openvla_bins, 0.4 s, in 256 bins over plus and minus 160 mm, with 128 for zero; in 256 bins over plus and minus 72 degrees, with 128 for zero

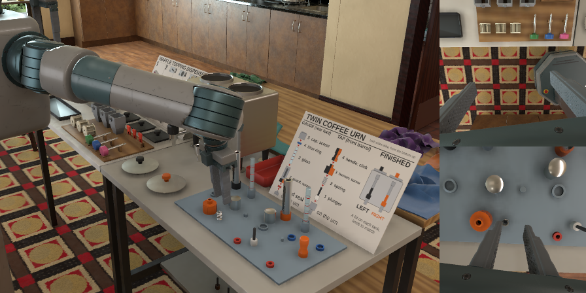R 8 144 1383, 10 88 47, 52 35 -78, 38. L -652 -412 1798, -1 91 40, 71 29 -64, 128. Base. Camera 790, 1 -91 -41

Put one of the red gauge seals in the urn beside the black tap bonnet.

151 174 85 129 130 128 75 128 128 128 128 128 128 255 128 128 128
